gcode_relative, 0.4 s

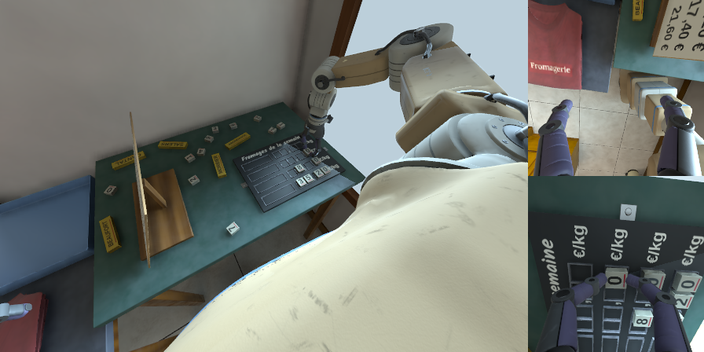R 356 -534 893, -1 0 -100, -99 15 1, 25, tips 0 -21 145, 0 21 146. L 286 291 1126, 0 0 -100, 0 -100 0, 126, tips 0 75 146, 0 -74 147. Base. Head -40 54. Camera 73 -49 1431, 45 -38 -81, -64 -77 0

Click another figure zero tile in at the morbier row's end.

T1 G91 G1 X-0.8 Y1.2 Z-8.9 A0.0 B0.0 C0.0 S10.1
T2 G91 G1 X-0.6 Y1.2 Z-0.1
